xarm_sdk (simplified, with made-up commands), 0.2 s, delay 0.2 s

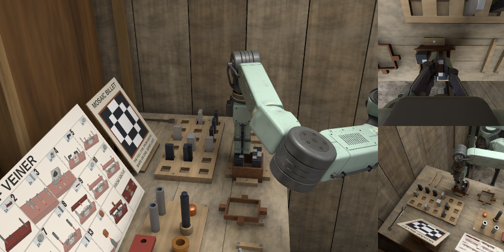R 586 -76 82, 1 0 -100, -1 -100 0, 13. Base. Camera 541 889 675, 18 -86 -48, -98 -18 -4
arm.set_servo_cartesian([585.9, -75.5, 81.7, 179.8, -0.3, -0.4])
arm.set_gripper_position(93)
base.move(0.0, 0.0, 0.0)

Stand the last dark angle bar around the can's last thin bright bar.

arm.set_servo_cartesian([585.9, -75.5, 85.2, 179.8, -0.3, -0.4])
arm.set_gripper_position(185)
base.move(-0.1, 0.1, 0.0)
